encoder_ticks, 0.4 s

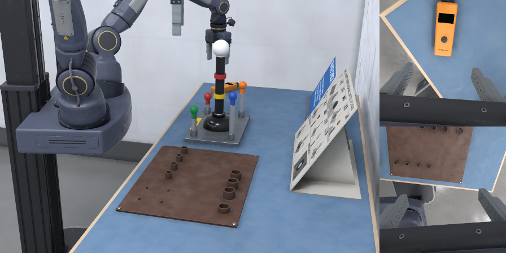R joints -6 2 -11 70 -20 106 -11, 366 -375 1229, 0 0 -100, 0 -100 0, 110. L joints 27 36 -10 69 -12 64 13, 482 521 912, 0 0 -100, 69 -72 0, 90. Torso joints 500. Base. Camera 439 -1669 1482, -3 93 -37, 100 4 1
1982,2066,1923,2844,1815,3250,1920,110,2355,2462,1935,2836,1915,2771,2201,90,500,0,0,2048

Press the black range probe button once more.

done
